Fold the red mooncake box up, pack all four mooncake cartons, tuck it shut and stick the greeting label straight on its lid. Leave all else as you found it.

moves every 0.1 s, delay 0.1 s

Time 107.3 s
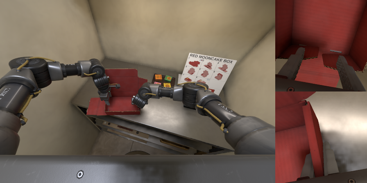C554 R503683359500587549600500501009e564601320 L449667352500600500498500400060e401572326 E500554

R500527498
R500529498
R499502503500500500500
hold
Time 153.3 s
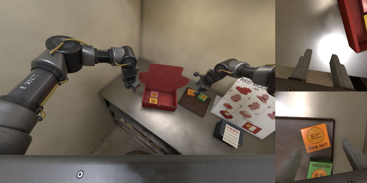C554 R613668377493597524537480591074e627566309 L490651362502599513574507433034e437558333 E500554

hold
R499508499
R499516499
R498521498
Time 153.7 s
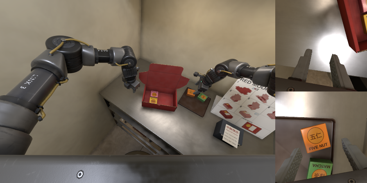C554 R613668377493597525537479591074e627567309 L490651363502599513574507433034e437558333 E500554

R498519499e492510504
R499516499
R500512500
R500509500500501500500
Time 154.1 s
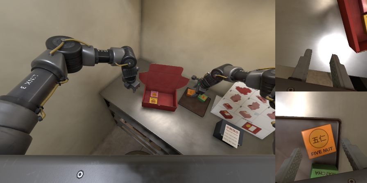C554 R612676377493597525537479591074e624571310 L490651363502599513574507433034e437558333 E500554

R500508499
R500508500
R500508500
R500505500
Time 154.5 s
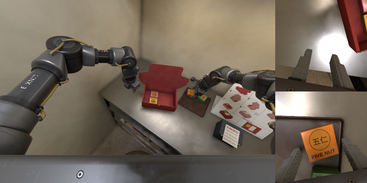C554 R612680377493597525538479590074e622574310 L490651362502599513574507433034e437558333 E500554

hold
hold
hold
R499500500500500500477
hold
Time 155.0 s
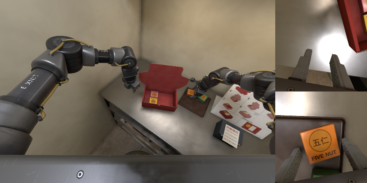C554 R612681377493597525538479590074e622575310 L490651363502599513574507433034e437558333 E500554

hold
hold
hold
hold
R500488499500500500492
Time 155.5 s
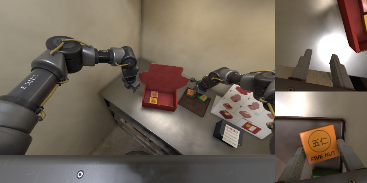C554 R612681377493597525538479590058e622575310 L490651363502599513574507433034e437558333 E500554

R500466500
R500450499500503500500
R498449494500509500500
R493460487499515500500
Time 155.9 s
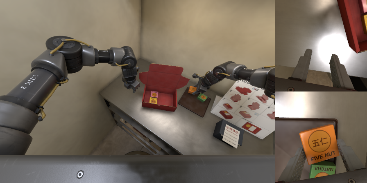C554 R612669376494597525540479589058e626568309 L490651362502599513574507433034e437558333 E500554

R487474480499518500500e514484490
R481485474499520501500e511490491
R477491470499521501500e508494493
R475493469499521501500
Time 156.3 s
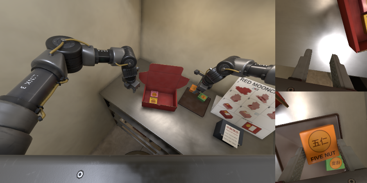C554 R608659370499597526557480579058e632561305 L490651363502599513574507433034e437558333 E500554

R473495470499520500500
R473496472499521500500
R472497476499521501500
R472498481500521501500
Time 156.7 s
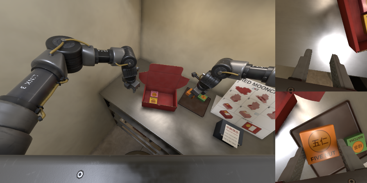C554 R597657358506597524579481558058e633561304 L490651363502599513574507433034e437558333 E500554

R472499486500521501500
R472499490500521501500
R472499494499521501500e474501522
R470500498499521500500e469500525
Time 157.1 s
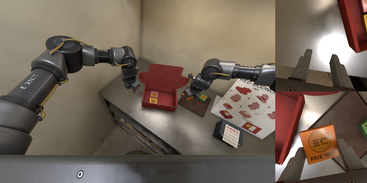C554 R586656352511597522592482534058e627563309 L490651363502599513574507433034e437558333 E500554

R467501502499521500500e462497528
R464502509500520500500e458497528
R460501518500520501500e452498528
R458503525500519501500e447504526
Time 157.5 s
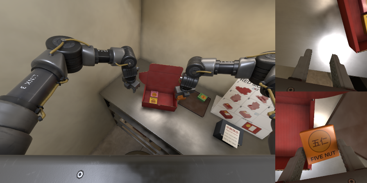C554 R573657354516597517598482508058e614562319 L490651363502599513574507433034e437558333 E500554

R456504531500518501500
R459513530500515500500
R467525524500512500500
R478528515501507500500
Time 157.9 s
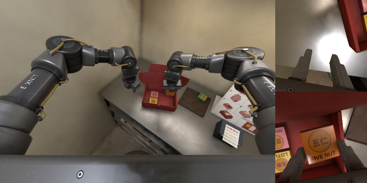C554 R558660365519597512597483485058e593565328 L490651362502599513574507433034e437558333 E500554

R491517507501503500500
hold
hold
hold
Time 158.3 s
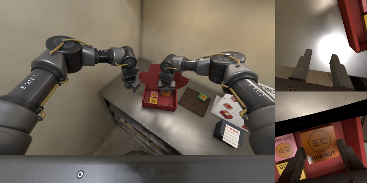C554 R554666368519597512597483481058e584570329 L490651362502599513574507433034e437558333 E500554

R500513500
R500526500
R501535500
R502534500
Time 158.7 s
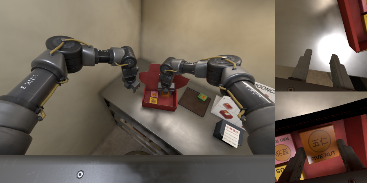C554 R554672368520597512597483481058e583573329 L491651363502599513574507433034e437558333 E500554

R501524500
R500513499
hold
hold
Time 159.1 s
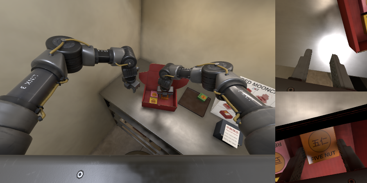C554 R554681368519597512597483481058e580580328 L490651362502599513574507433034e437558333 E500554

hold
hold
R500500501500500500515
Re500496501
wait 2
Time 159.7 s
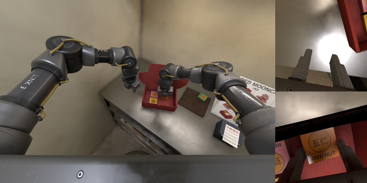C554 R554681368519597512597483481062e580580328 L490651363502599513574507433034e437558333 E500554

R500500499
hold
R501487498
R502465496e515477504
R506447492500499500500e526465504
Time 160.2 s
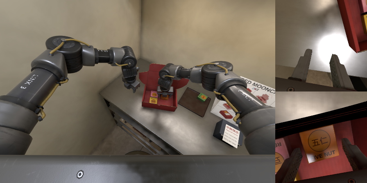C554 R554680368520597512597483481073e580579328 L490651362502599513574507433034e437558333 E500554

R511443487499497500500e531459502
R522455480498492499500e533460499
R536473472495486498500e539468493
R546490466493482497500e546480486
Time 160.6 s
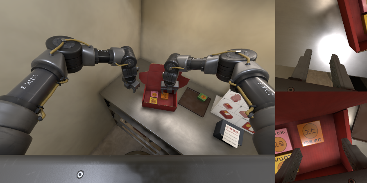C554 R558661364519597513597483486073e591565329 L491651363502599513574507433034e437558333 E500554

R551497466493480497500e549488481
R551499471493480497500e544492480
R551499480493479497500e541491479
R551500492493480497500e535492480
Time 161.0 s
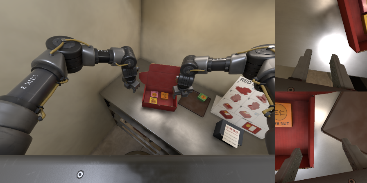C554 R577658351520597510597479512073e609559322 L490651362502599513574507433034e437558333 E500554

R555501504494481497500e530493481
R558502515495483497500e526497482
R559503520495484498500
R558503522495486498500
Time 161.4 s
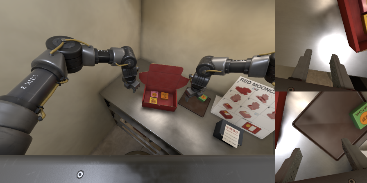C554 R597658351521597507590477538073e621557315 L491651363502599513574507433034e437558333 E500554

R558502523496486498500
R556502524496485497500
R554504524496484497500
R542512521496485497500
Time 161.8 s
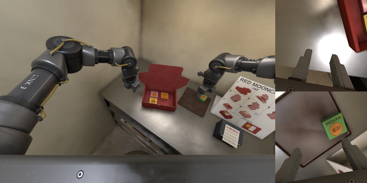C554 R619660360522597505580479555073e625557312 L490651363502599513574507433034e437558333 E500554

R522524515497488498500
R504527509498492499500
R497518504
hold
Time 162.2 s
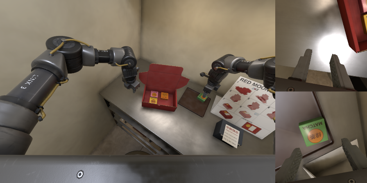C554 R630667366524597504570480569073e620563314 L490651362502599513574507433034e437558333 E500554

hold
hold
hold
hold
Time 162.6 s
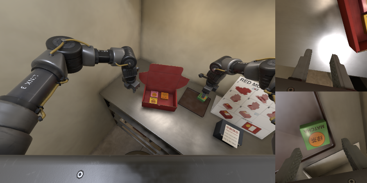C554 R630668367524597504569480569073e620564315 L490651363502599513574507433034e437558333 E500554

R499507500
R499515500
R498521499
R499520499e494520501
